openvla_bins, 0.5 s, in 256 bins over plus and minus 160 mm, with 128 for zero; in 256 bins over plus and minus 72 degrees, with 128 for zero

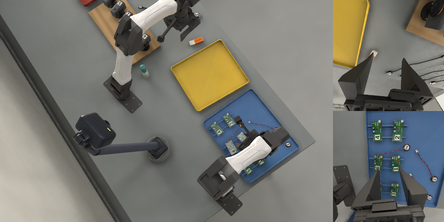R 298 113 1780, -16 7 99, 68 -72 16, 50. L 39 -331 1921, 11 26 96, -68 -68 26, 75. Camera 1834, -12 -29 -95

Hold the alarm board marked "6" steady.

103 143 145 132 128 167 171 128 128 128 128 128 128 255
